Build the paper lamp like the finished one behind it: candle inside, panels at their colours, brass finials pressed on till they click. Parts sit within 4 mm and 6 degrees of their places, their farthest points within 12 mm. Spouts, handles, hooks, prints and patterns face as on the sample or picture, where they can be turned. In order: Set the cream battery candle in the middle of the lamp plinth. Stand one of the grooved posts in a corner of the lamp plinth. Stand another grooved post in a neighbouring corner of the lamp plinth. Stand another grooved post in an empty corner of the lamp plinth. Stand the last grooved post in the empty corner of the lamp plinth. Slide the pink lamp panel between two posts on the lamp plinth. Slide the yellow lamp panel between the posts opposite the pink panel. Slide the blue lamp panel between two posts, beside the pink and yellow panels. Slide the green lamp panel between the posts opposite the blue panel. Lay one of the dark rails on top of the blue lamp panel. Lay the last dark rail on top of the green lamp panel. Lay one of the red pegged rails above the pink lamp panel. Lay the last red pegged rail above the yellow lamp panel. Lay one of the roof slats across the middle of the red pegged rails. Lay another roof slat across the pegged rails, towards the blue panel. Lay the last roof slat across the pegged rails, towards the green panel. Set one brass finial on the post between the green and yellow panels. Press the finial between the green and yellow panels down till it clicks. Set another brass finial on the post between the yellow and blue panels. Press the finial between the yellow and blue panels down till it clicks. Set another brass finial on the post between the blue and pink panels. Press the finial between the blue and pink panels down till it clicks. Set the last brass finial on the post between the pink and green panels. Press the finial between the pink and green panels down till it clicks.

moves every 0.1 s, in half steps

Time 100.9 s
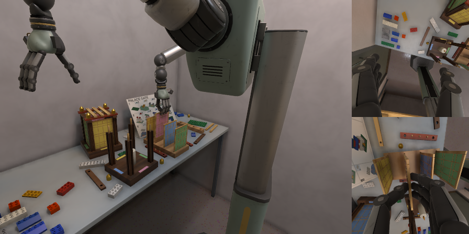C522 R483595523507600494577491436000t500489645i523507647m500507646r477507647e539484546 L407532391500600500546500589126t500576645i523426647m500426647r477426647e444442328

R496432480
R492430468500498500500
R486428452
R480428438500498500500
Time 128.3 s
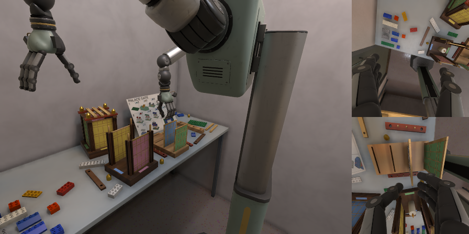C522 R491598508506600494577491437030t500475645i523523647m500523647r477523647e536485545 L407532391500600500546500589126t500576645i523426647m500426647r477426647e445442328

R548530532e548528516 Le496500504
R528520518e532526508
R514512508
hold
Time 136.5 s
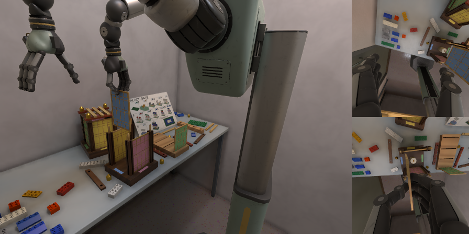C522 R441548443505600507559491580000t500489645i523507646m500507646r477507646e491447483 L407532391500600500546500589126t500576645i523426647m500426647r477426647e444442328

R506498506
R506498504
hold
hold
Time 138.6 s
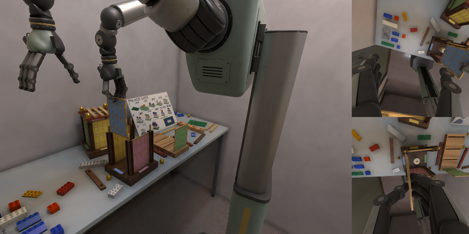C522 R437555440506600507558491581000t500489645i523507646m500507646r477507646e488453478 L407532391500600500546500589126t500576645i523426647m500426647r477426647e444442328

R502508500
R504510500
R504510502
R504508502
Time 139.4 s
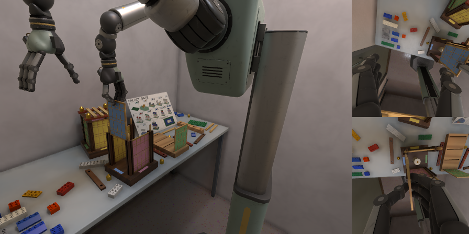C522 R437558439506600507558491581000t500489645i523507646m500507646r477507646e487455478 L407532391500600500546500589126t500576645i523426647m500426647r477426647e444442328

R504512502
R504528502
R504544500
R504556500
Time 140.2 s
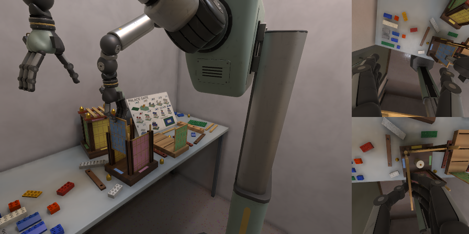C522 R437580440506600507558490581000t500489645i523507646m500507646r477507646e482468477 L407532391500600500546500589126t500576645i523426647m500426647r477426647e444442328

R504562502e488570508
R504562502e490570502
R504562502e492568502
R504560502e494560496
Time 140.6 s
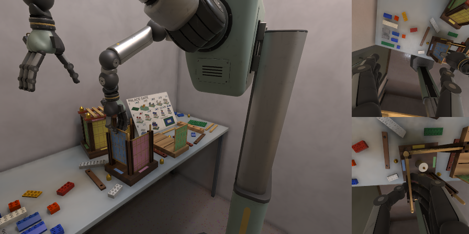C522 R437594440506600507558491581000t500489645i523507646m500507646r477507646e480483478 L407532391500600500546500589126t500576645i523426647m500426647r477426647e444442328

R504548502e496542492
R504534500e496530490
R504522500e502526496
R504514502e500522498
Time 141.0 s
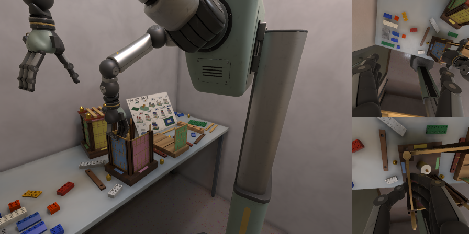C522 R437601440506600508558491581000t500489645i523507646m500507646r477507646e480490477 L407532391500600500546500589126t500576645i523426647m500426647r477426647e444442328

R504506502m500495498
hold
hold
Rt500509496i500494498m500496499r500495498
Rt500503499i500498500m500499500r500498500
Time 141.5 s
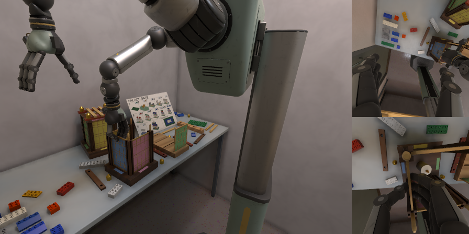C522 R437602440506600508558491581000t500489645i523507646m500507647r477507646e480491477 L407532391500600500546500589126t500576645i523426647m500426647r477426647e444442328

Rt500499500i500501500m500501500r500501500
hold
Ri500501499r500501499
Rt500499500m500501500
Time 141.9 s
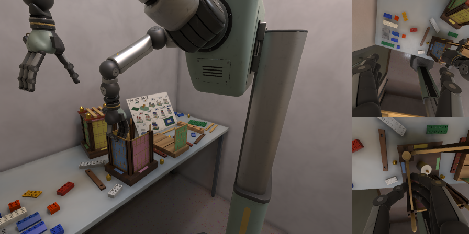C522 R437602440506600508558491581003t500488645i523509647m500509647r477509647e480491477 L407532391500600500546500589126t500576645i523426647m500426647r477426647e444442328

Rt500497500i500503500m500503500r500503500
Rt500492500i500508500m500508500r500507500
Rt500491500i500510500m500510500r500510500
Rt500494500
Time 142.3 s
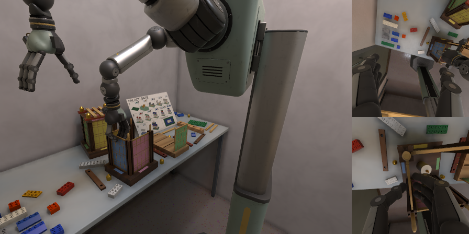C522 R437602440506600508558491581015t500482645i523515646m500515647r477515646e480491477 L407532391500600500546500589126t500576645i523426647m500426647r477426647e444442328

hold
hold
R504496500
R502484500
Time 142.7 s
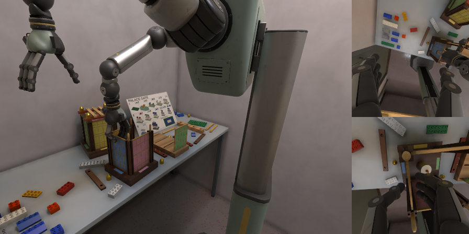C522 R437602440506600507558491581022t500479645i523519646m500519647r477519646e480491477 L407532391500600500546500589126t500576645i523426647m500426647r477426647e444442328

R502466502
R502450502
R504442502
R506440502500504500500
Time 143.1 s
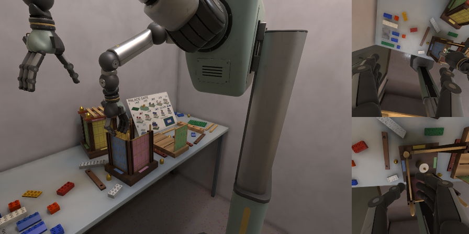C522 R437592440505600507558491581022t500479645i523519646m500519647r477520646e480485480 L407532391500600500546500589126t500576645i523426647m500426647r477426647e444442328

R510444506500510500500t500498500i500502500m500502500r500501500
R516450514500514500500t500496500i500504500m500504500r500504500
R526458522500516500500
R542466532500522500500
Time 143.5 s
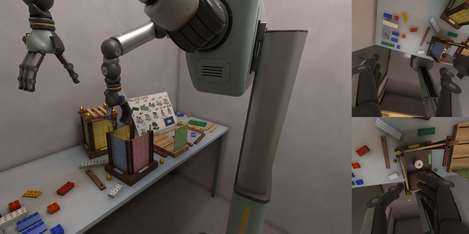C522 R440582442506600507566491575028t500476645i523522646m500522647r477522646e482479486 L407532391500600500546500589126t500576645i523426647m500426647r477426647e444442328

R554474540500526500500e522468556
R564484548500532498500e526470560
R570492552500536498500
R568500552500538500500
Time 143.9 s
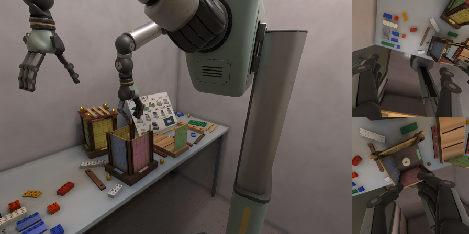C522 R451578450507600505579491561030t500475645i523523646m500523647r477523646e488474500 L407532391500600500546500589126t500576645i523426647m500426647r477426647e444442328

R566506552500538500500
R562508548500536498500
R562510546500538498500
R562512546500538500500
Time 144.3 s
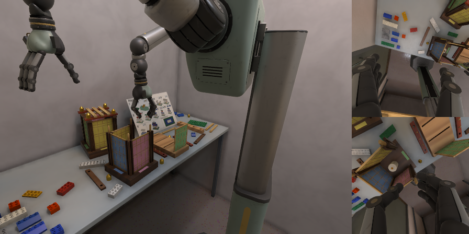C522 R467580462509600503594491532030t500475645i523523646m500523647r477523646e497477515 L407532391500600500546500589126t500576645i523426647m500426647r477426647e444442328

R560514544500536500500
R560516544500538500500
R560516544500538500500
R560516546500536500500e552510548
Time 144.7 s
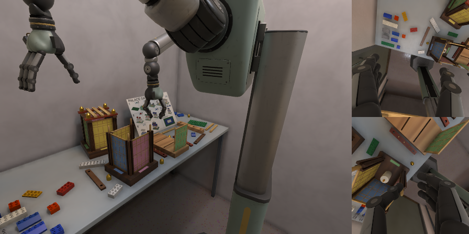C522 R479584471508600500600492504030t500475645i523523646m500523647r477523646e507481528 L407532391500600500546500589126t500576645i523426647m500426647r477426647e444442328

R560516546500536498500
R560518546500538498500
R562520546502538500500
R564522546502538500500
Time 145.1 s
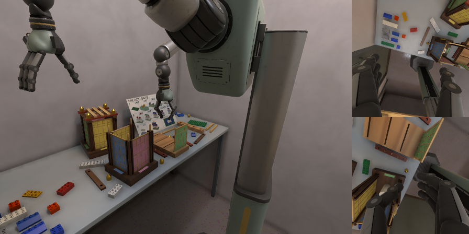C522 R492588481508600498597491476030t500475645i523523646m500523647r477523646e521484538 L407532391500600500546500589126t500576645i523426647m500426647r477426647e444442328

R564524548500536500500
R568528550500536500500
R570532552500536500500
R562536548500534500500
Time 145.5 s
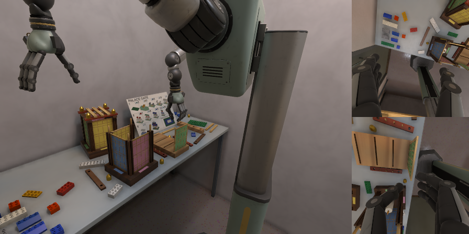C522 R507594492507600495586491450030t500475645i523523646m500523647r477523646e540489547 L407532391500600500546500589126t500576645i523426647m500426647r477426647e444442328

R554538538500528500500
R534534524502518500500
R520528512502512500500
R506516504
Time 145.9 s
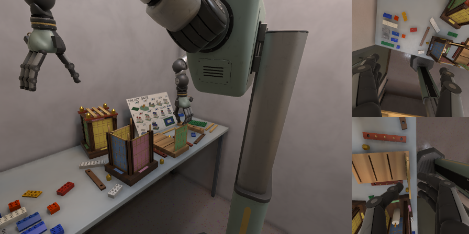C522 R515602498506600494578492437030t500475645i523523646m500523647r477523646e552493549 L407532391500600500546500589126t500576645i523426647m500426647r477426647e444442328

hold
R500498500500500500500
hold
R502500498
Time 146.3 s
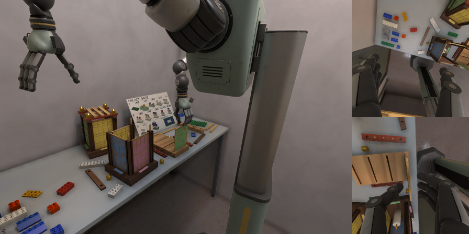C522 R515603498506600494577491437030t500475645i523523646m500523647r477523646e552494549 L407532391500600500546500589126t500576645i523426647m500426647r477426647e444442328

R502514498
R502528498500502500500t500502500i500499500m500497500r500499500
R504536496t500505500i500495500m500494500r500496500
R504534498t500505500
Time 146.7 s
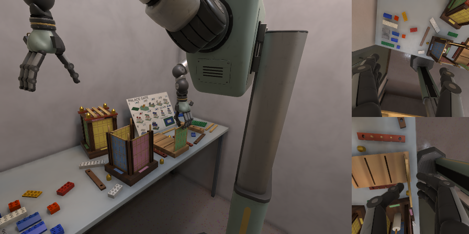C522 R515609497507600494576491436024t500478645i523521646m500520647r477521646e551497549 L407532391500600500546500589126t500576645i523426647m500426647r477426647e444442328

R502520498t500505500i500495500m500495500r500496500
Rr500496500
Rt500504499m500497499r500499500
Rt500501500m500498500
Rt500504500i500496500m500495500r500497500
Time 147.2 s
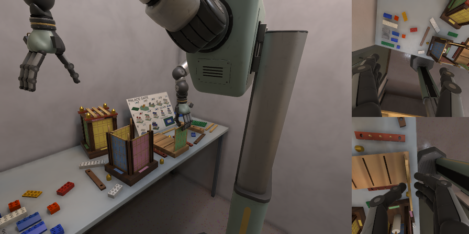C522 R515611497506600494576491436015t500482645i523517646m500515647r477518646e550498548 L407532391500600500546500589126t500576645i523426647m500426647r477426647e444442328

Rt500504500i500495500m500495500r500496500
Rt500505500m500495500r500496500
Rt500505500i500495500m500494500r500496500
Rt500505500i500495500m500495500r500496500
